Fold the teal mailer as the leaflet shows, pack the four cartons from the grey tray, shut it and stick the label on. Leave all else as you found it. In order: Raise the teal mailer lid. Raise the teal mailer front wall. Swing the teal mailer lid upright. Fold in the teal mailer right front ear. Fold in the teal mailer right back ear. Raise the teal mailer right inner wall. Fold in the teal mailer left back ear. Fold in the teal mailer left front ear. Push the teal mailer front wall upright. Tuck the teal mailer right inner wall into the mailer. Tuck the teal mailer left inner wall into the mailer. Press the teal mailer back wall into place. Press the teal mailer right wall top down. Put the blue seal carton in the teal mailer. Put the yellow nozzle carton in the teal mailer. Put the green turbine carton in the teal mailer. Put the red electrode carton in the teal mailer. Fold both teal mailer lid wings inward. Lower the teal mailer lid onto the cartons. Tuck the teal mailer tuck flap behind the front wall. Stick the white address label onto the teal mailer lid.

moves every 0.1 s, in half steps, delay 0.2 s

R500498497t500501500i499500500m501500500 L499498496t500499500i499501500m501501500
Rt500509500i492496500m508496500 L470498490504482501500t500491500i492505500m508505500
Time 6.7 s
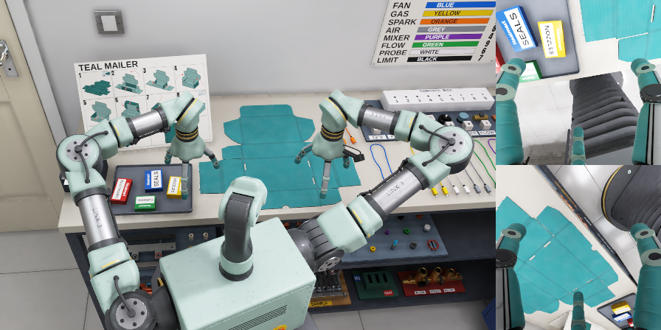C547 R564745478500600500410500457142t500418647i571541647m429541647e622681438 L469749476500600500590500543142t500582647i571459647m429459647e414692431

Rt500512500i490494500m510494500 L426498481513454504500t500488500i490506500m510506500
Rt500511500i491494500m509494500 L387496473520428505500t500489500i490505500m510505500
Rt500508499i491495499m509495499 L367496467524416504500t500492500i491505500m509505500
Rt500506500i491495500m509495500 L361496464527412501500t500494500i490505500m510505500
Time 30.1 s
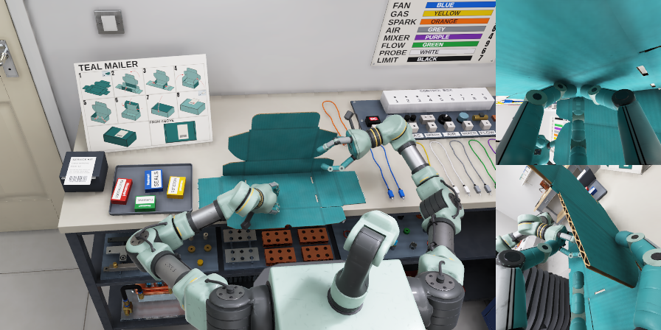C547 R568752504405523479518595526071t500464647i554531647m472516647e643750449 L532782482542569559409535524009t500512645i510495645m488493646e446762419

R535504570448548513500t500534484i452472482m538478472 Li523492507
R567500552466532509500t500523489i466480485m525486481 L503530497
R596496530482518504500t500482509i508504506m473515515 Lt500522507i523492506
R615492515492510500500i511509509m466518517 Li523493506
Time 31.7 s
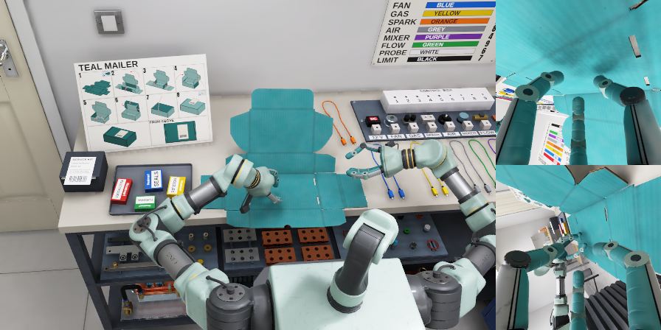C547 R590757494411542515519566427045t500470647i526515647m473516647e676751426 L531776487548578539413548511037t500531651i532488652m488493646e449754426

R478516437437556467500 L502510535429454492500t500495498
R478516437443560467500 L500528534432456495500
R477516435446564467500 L500534525446464498500
R477516435450566468500 L500524514
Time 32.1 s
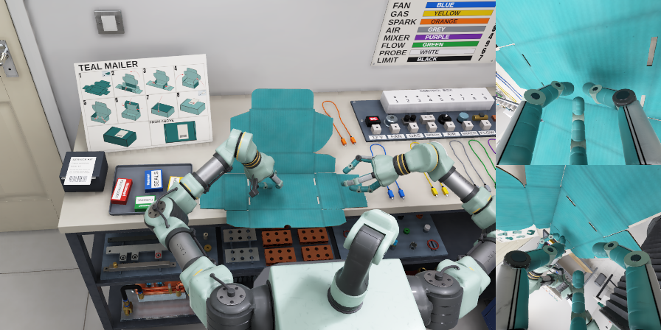C547 R587761483426565517505530405045t500470647i526515647m473516647e678743426 L532776493548586515420550468013t500515647i513492647m488493646e459748435

R471518435456570468500 L499510504487490502500
R465522435463574466500
R451530438474574469500
R437538444488572472500 L499498499500500500500
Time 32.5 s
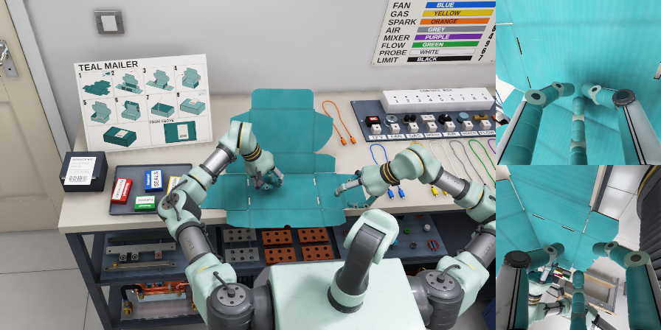C547 R584765473446582519472504404045t500470647i526515647m473516647e675737431 L532781496548588502427541445012t500514646i512493647m488493646e466746438

R426544455501562476500
R420546467511548483500
R419546474518536487500
R418546478523530488500e368490561
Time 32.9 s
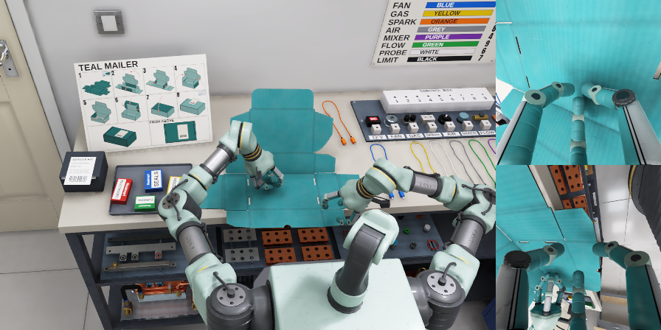C547 R576771464470592527436502423045t500470647i526515647m473516647e660734444 L532781496547588502427540444012t500514646i512493647m488493646e466746439

R418546478524526490500e358470554
R418546481525526491500e348442547
R435538484521520493500e367436532
R462522490e415450515
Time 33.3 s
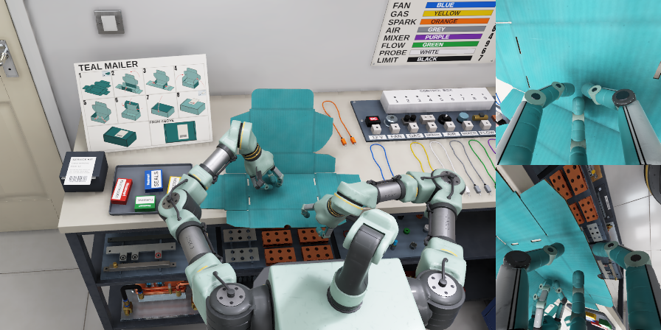C547 R562779460484590541423515438045t500470647i526515647m473516647e638732455 L532781497547588502427540444012t500514646i512493647m488493646e466746439

R486508494507506499500e463480506
Re492494500
L503496497
hold
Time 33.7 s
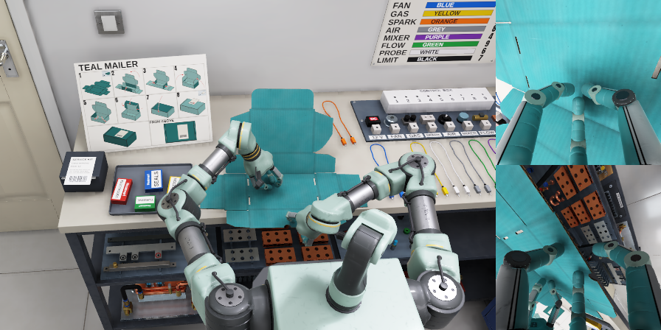C547 R554784459491586551419523447045t500470647i526515647m473516647e621723459 L532781496547588502427540444012t500514646i512493647m488493646e466746439

hold
hold
hold
R501500499
L503498497
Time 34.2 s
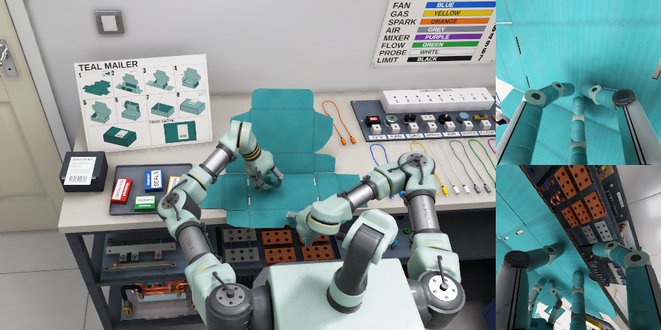C547 R554784459491585551418523447045t500470647i526515647m473516647e620723459 L532780496547588502427540444012t500514646i512493647m488493646e466746439

R500500500
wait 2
L501496499
hold
R500498500 L501498499
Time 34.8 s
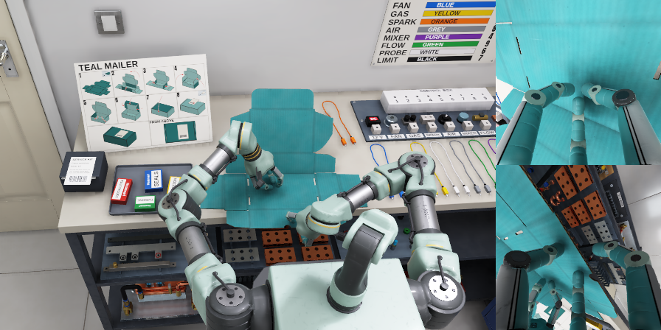C547 R554785459491585551418523447045t500470647i526515647m473516647e621723459 L532781496547588502427540444012t500514646i512493647m488493646e466746439

R499500507500502500500 L501506499500502500500
R497502517500504500500e506498500 L503516500500504500500
R495504523500506500500e500496500 L503522500500506500500
R495504526500506500500e500494500 L504526501500506500500
R493506527499506501500t500499500e503498500 L506532503500506500500t500503502
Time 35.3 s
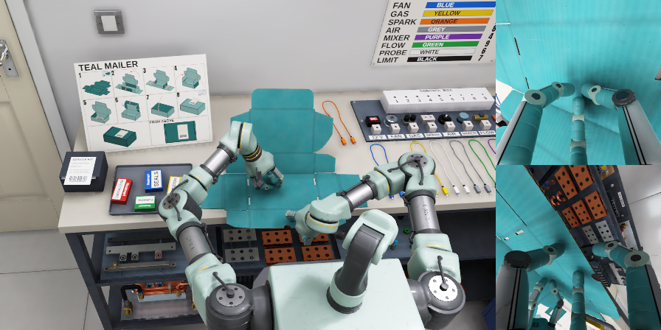C547 R554785461492585552418523448045t500470647i526515647m473516647e621723459 L532782497547588501427540445011t500512645i512493647m488493646e467746439

R495504528499506501500e503502500 L507536504500506500500t500506503
R499486524496504507500 L506534503t500508505
R502466521493502513500 Lt500511506
R506450523487502521500 L506532500t500513507m496500503
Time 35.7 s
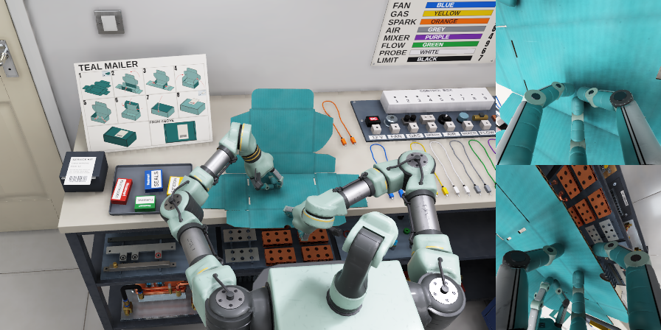C547 R552785465494585552416523451045t500470646i526515647m473516647e620722459 L532783497548588500425541448006t500507642i512493647m490493645e468747439

R506444525486500526500 Lt500516508
R507444535483500528500i496498499 Lt500517509m494500504
R506448542482500530500 Lt500519509
R505454552479500533500i491496498 Lt500521509m493500504
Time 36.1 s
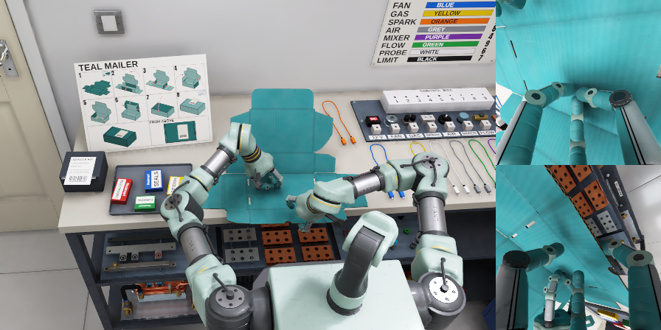C547 R553778468485587546413511451049t500469646i532518648m473516647e628722458 L532783497548588501425542449005t500506642i512493647m491493644e468747439

R505462558478500531500i489496498 Lt500523509m492500504
R503472565478500528500i487495497 Lt500525510m491500505
R502482569478502523500i486495497 Lt500526510m490500505
R501494571478504514500i485494496 Lt500528510
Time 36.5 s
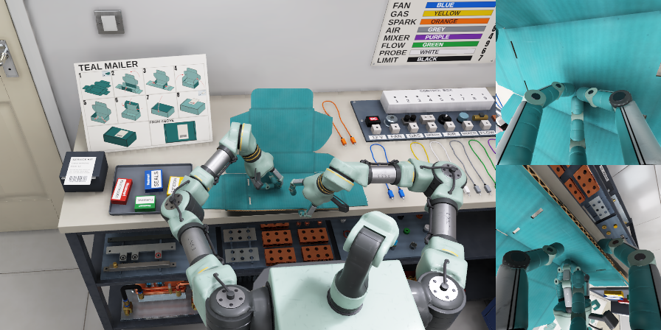C547 R553772475470589535413490451050t500469646i533518648m473516647e639727455 L533783497548588501425542449005t500506643i512493647m491494645e468747439

R499506569477504509500i486494497 Lt500529510m489499505
R496518567479504504500i488494497 Lt500530510m488498505
R498524559482504504500i489494497 Lt500531510m487498505
R498518542487504502500i490494497 Lt500531510m486497505
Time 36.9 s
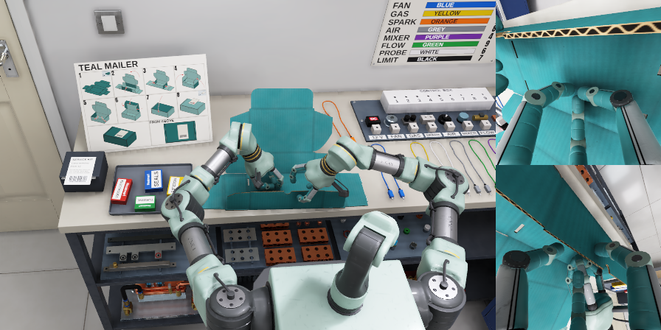C547 R553771486463590523414476455046t500469646i527517647m473516647e641730454 L533783498548588501425542449005t500508643i512493647m492495646e468747439

R500510525 Lt500532510
Lt500533510m485496505
Lm484496505
Ri493495497 Lt500534510m484495505
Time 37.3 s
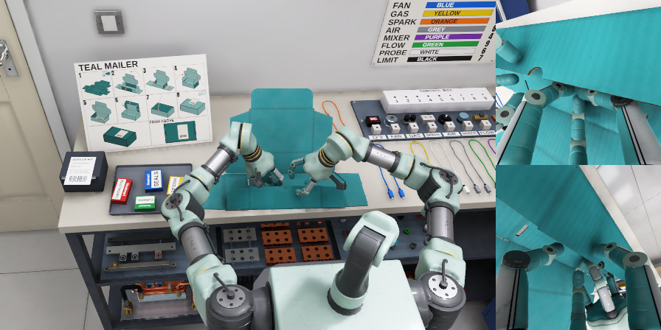C547 R553774492462591517414472458044t500469646i524515646m473516647e638732455 L533783498548588501425542449006t500508643i512493647m491495646e468747439

Lm484496505
L500500500500500500500t500535510m485496505
Ri494494497 Lm485496505
Lt500534510
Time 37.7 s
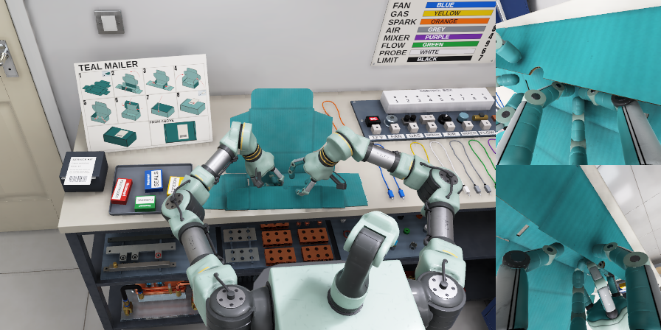C547 R553774492462591517414472459045t500469646i525516646m473516647e638732455 L533783498548588501425542449009t500509643i512493647m488493646e468747439

R499502501i494493498 Lt500529508m503501499
Lt500527507m511503497
Ri494492498 Lt500525506m512503496
Lt500523505
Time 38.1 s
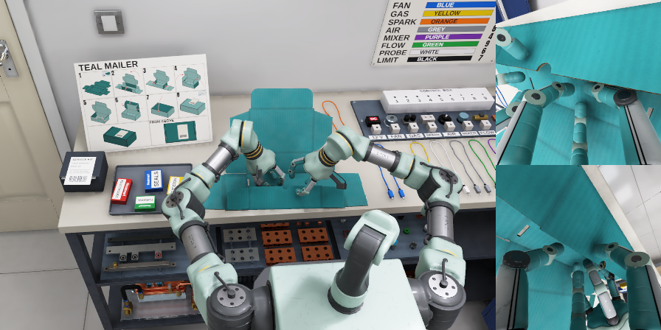C547 R553774492462591517414471459045t500469646i525517646m473516647e638732455 L534781499549587502425543450022t500517648i512493647m477491650e468746440

L499498499500500500500t500521505m504501498
Lt500520505
Ri495492498 Lt500518505
Lt500512503
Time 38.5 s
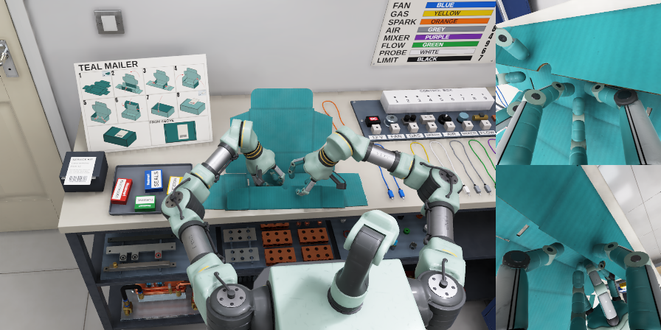C547 R553774492462591517414471459045t500469646i525515646m473516647e638732455 L534780498549587502425543450017t500521649i512493647m487493647e468746440

Lt500509502
Ri497494499 Lt500507502
L499498499500500500500t500504501
Ri498495499 Lt500503501
Ri498495500 Lt500501500
Ri499498500 Lt500498500
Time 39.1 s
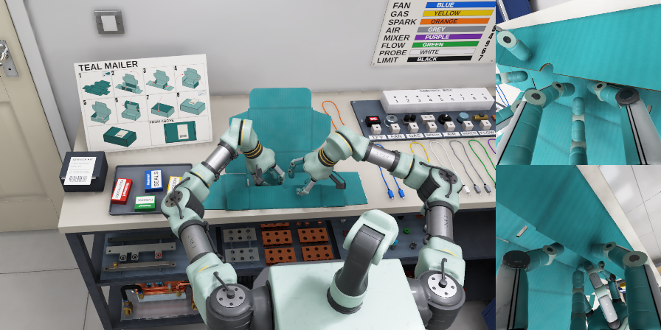C547 R553774492462591517414472459043t500469646i524513646m473516647e638732455 L533779499549587502425543450019t500524650i512493647m487493647e468745440

Ri500499501 Lt500496499
R500498494503500500500i501501501 Lt500499498i503498500m497498500
R501488476510496498500 Lt500503498i507496500m493496500
R504474453518494498500i502502500 Lt500502498i507496500m493496500
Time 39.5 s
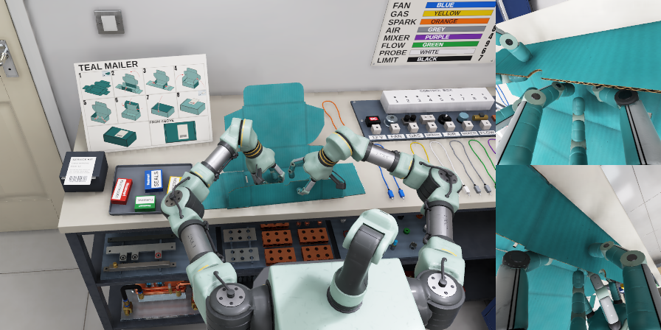C547 R553774493462591517413472459042t500469646i523510646m473516647e638732455 L533780499549587502425543450017t500521649i512493647m487493647e468745440

R508464432525492494500i502503500
R515462425528494491500i502503500
R526452430524494490500i501503500
R538438445517498491500
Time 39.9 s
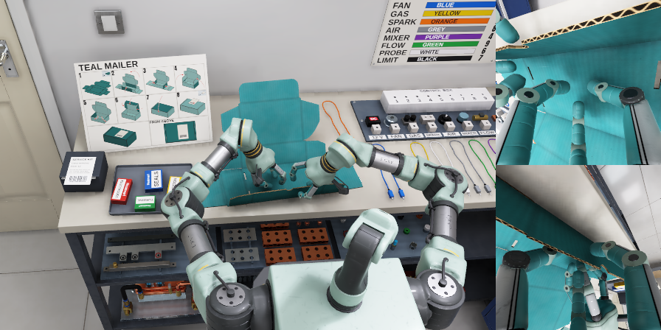C547 R554770486463589526414478453044t500469646i525513646m473516647e642730454 L534780499549587502425543450029t500523647i519489647m481489646e468745440

R549422461t500501500
R558418478501504499500
R575444515487518510500
R591478556472532520500 L501494496499500501500
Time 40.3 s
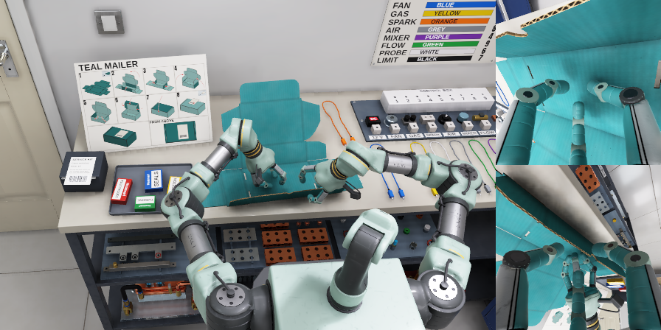C547 R560760477467588534414487451045t500470646i526515646m473516647e647723452 L533780499549587502425543450029t500523647i519488647m480489646e468745440

R604510588461544529500 L500480494493498504500
R608524604455550532500 L494460492494500506500
R608530606452552532500 L463446495506510514500
R606532607452552529500 L428442499519524524500
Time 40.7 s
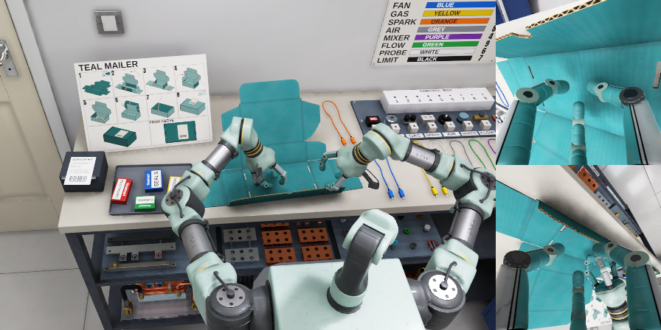C547 R575757486462589526409470470044t500470646i526515646m473516647e658723446 L534778498548588501425541449029t500523647i519488647m480489646e468744440

R586540615459544522500 L394450505527538532500
R562554625468534516500 L378464507530548538500
R532568621 L373474510529552542500
R509578607492510503500 L371480511526554545500
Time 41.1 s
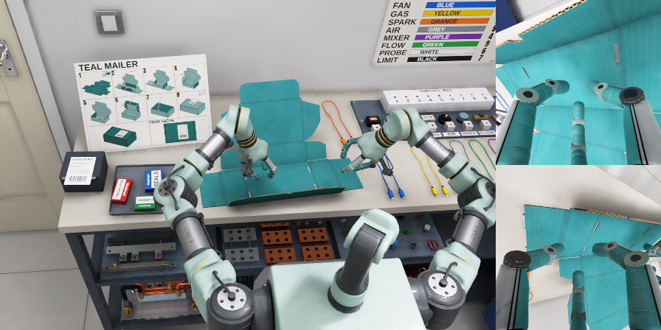C547 R592763505454588514412453506044t500470646i526515646m473516647e662729443 L522770499536593504413535464029t500523647i520488647m480489646e464734440

R499578569 L371480511523554545500
R496570533 L373484515520552545500
R499546507 L390502541515544539500
R497524497 L416526571509534531500
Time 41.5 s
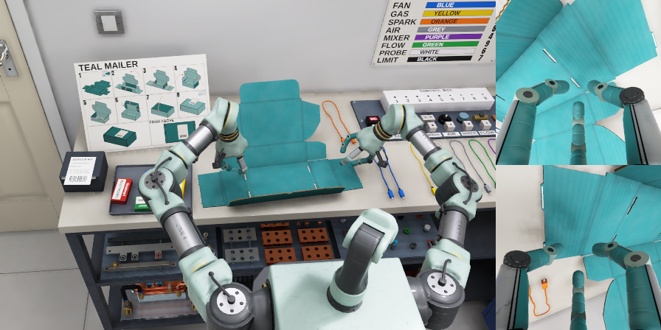C547 R595776522452587511414451515044t500470646i526515646m473516647e650733450 L500767502514598511401514497029t500523647i520488647m480489646e456723436

L447554588506522520500
Rt500499500 L473570588
L488574558
Rt500497501 L497568528501500501500
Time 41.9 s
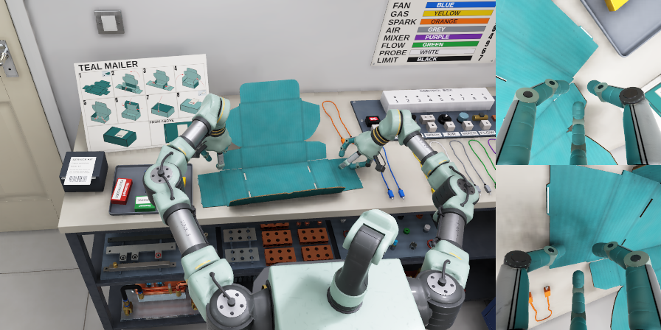C547 R595780522453587512414451514044t500472646i526515646m473516647e649736450 L486772513500599515401498517029t500523647i520488647m480489646e458719438

L500546506
Rt500496502 Lm499498501
Rt500495502 L501510496
Lm498497501
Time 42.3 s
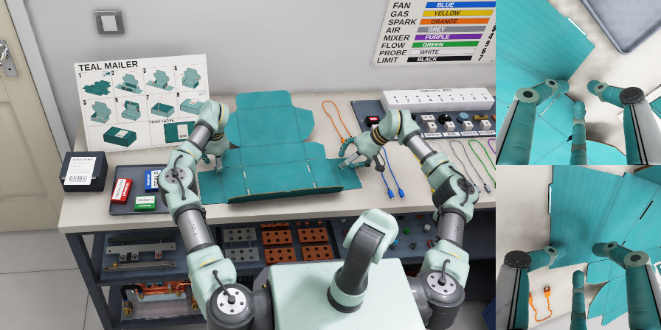C547 R595780522453587512414451514043t500472646i526515646m473516647e649736450 L484782519499599515402496517028t500523647i519488647m481491646e466725441

Lm498497502
Rt500495502 Li501500501m498496502
R500502494t500494502 L501504496 B501500500
R500502489 L503504489i502500501 B503500500
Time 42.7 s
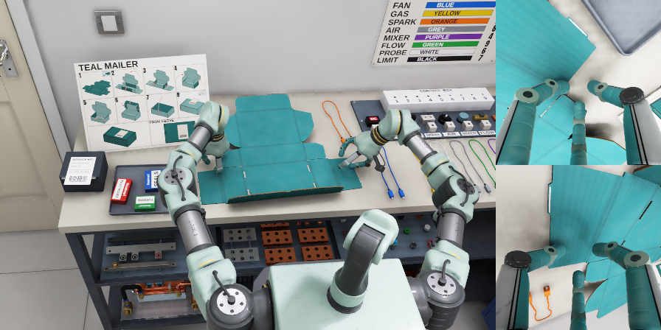C547 R594780522453587512414451514044t500472646i526515646m473516647e649736450 L484782519499599516402496517028t500523647i519489646m481491646e466726441

R500504483 L503504483m498495501 B507500500
R501504476t500494501 L504504476 B510500500
R501504473 L504504473m497495501 B511500500
R501504473t500494501 L504506473i502500501 B511500500
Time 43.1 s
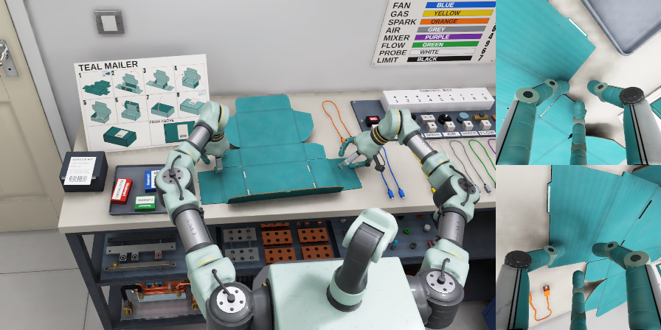C547 R594780522453587512414451514044t500471647i526515646m473516647e650736451 L484782519499599516402496517028t500523647i519488646m481490646e464726442

R501504476 L504506476m496495502 B509500500
R503504483 L503506483 B506500500
R501504490
Lm495495502
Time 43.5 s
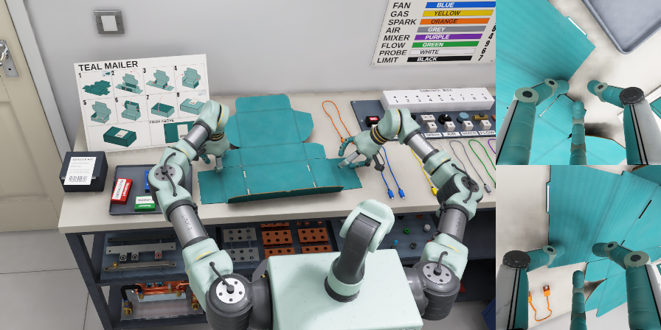C547 R594780523453587512414451514044t500470646i526515646m473516647e653737453 L485782519499599516402496517029t500523647i520489646m482489646e459726444

Li502500502
Lm496495502
Rt500493502 Li504501502
hold
hold
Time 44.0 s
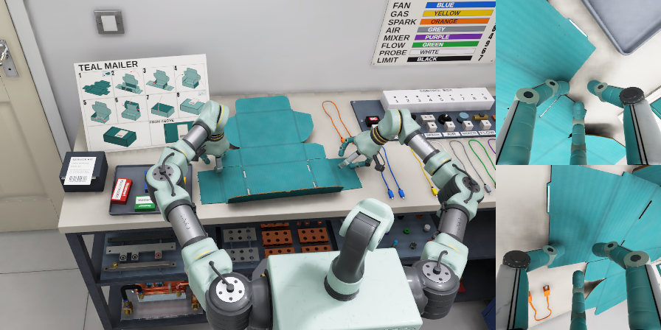C547 R594780522453587512414451514044t500470646i526515646m473516647e654737453 L484782519499599516402496517029t500523647i518489646m480489647e458726444

R496472507500498500500 L499470499500498500500i505500502
R492450517500496500500 L497448500500496500500
R486448534500494500500t500495502 L494444506500492500500i503500501m498497501
R483464545500492500500t500503499 L489464509500490500500i499500499m502502499
R482482552500490500500t500506499 L487484513500490500500i498500499m503504499
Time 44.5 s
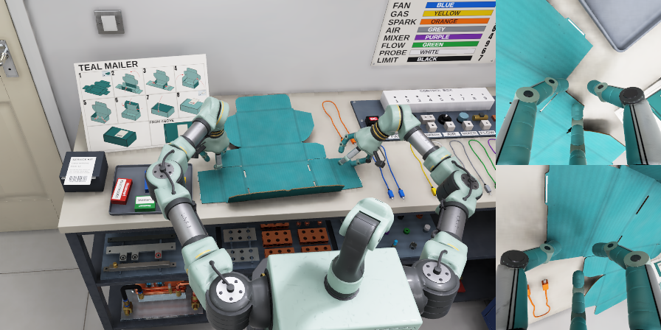C547 R594776524452587512414451513049t500464648i526515646m473516647e653735454 L484778519499599516401496516034t500523647i522489648m477485648e458724444

R482494555501490499500 L485496516500490500500i498500499
R482506552501490499500t500503499 L487506516500490500500
R486516545501492499500 L490516513500492500500m501501499
R490530530 L493532507501494501500
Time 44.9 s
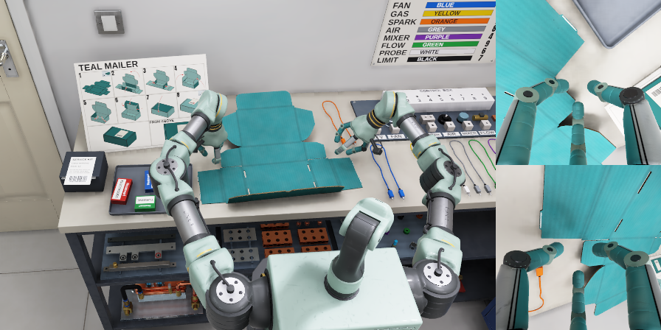C547 R591773533452587509413451508045t500469647i526515646m473516647e641729460 L482775522498599515401497510031t500523647i521489647m480488647e460721445

R494540514 L496542501
R499534501 L499534499
L500518497
hold
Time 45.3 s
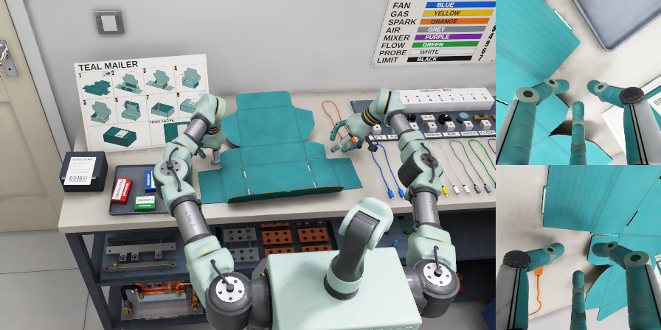C547 R589779539452587507413451506045t500470646i526515646m473516647e627728464 L481781524497599515400496507030t500523647i521489647m481489646e462724446

R500498492
hold
hold
hold
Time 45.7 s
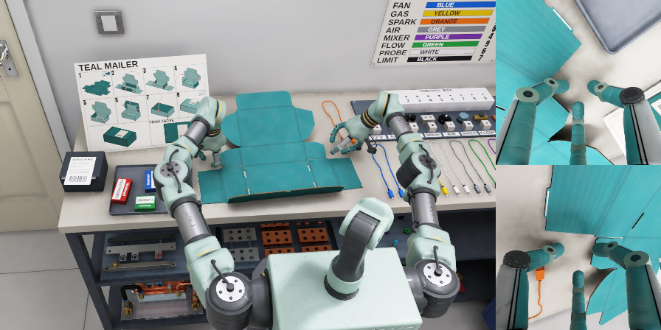C547 R590780539452587507413451506045t500470646i526515646m473516647e626729464 L481782524497599516400496507030t500523647i521489647m481489646e462726446

hold
R501498484 L504500490
R505498474 L507502482
R508498463 L508502474499502499500
R509498456500502500500 L508502469i500499500
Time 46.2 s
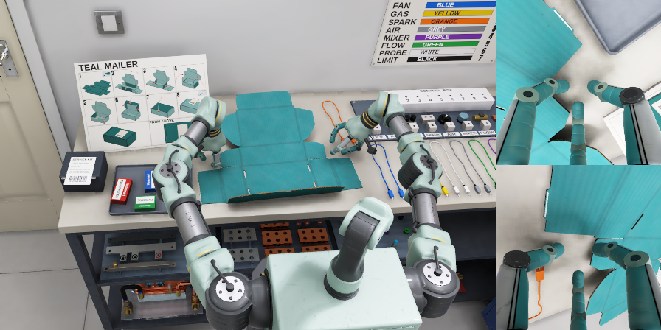C547 R590781539452587507413452506045t500470646i526515646m473516647e627729464 L481782523497599515400496507030t500523647i520489647m481489646e462726446

R508496452 L510500465
R507498448499502501500 L508500460501502499500
R508498446499502501500 L507498459501504499500
R507498445499504501500 L507498456i502498501
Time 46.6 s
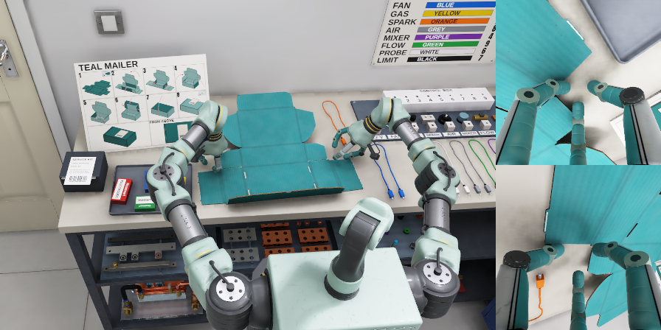C547 R591780532452588508413452506045t500470646i526515646m473516647e639733461 L483783519498599515400496508028t500523647i518489646m481489646e458726444

R507498445 L507498456i503498501
R507498445 L505498458500502500500i504498501
R508498446501502501500 L507498459500504500500
R508498446500502500500 L507500459
